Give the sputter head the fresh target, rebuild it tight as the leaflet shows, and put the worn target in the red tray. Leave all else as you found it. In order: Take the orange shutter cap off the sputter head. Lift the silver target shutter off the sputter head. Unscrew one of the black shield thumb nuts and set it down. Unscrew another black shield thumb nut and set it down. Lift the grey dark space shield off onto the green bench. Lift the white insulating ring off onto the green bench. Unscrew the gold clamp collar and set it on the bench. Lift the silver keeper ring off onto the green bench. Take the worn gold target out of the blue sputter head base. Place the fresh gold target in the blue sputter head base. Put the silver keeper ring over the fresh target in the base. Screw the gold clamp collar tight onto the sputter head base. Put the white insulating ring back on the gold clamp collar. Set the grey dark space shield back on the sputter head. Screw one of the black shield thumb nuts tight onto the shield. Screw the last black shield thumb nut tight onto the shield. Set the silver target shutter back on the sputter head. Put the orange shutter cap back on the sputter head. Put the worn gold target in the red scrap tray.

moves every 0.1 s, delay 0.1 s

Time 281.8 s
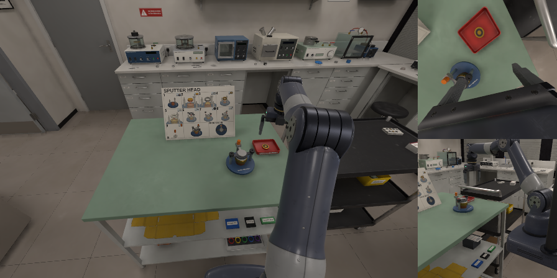C541 R572619394500600500597500476110e552551313 E503540

done
